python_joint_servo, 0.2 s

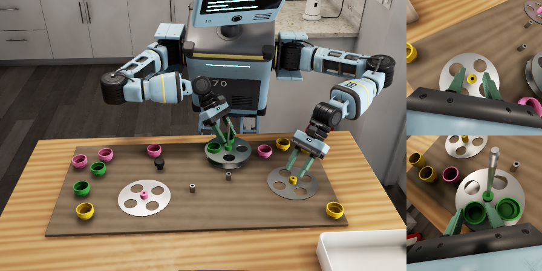R joints 114 30 -90 135 -124 67 55, 389 20 69, 34 51 -79, 83 -55 0, 49. L joints 130 67 -111 115 -96 38 10, 556 254 68, 50 -44 -74, -65 -76 1, 40. Torso joints 393. Base. Camera 1614 88 920, -82 -10 -57, -12 99 -1
right.servo_j([1.987, 0.519, -1.578, 2.353, -2.170, 1.164, 0.958])
right.gripper.move(0.049)
left.servo_j([2.276, 1.162, -1.931, 2.000, -1.670, 0.661, 0.182])
left.gripper.move(0.040)
torso.move(0.393)
base.move(0.000, 0.000, 0.000)

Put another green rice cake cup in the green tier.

right.servo_j([1.951, 0.549, -1.586, 2.380, -2.255, 1.129, 0.966])
right.gripper.move(0.059)
left.servo_j([2.275, 1.163, -1.931, 1.999, -1.668, 0.660, 0.180])
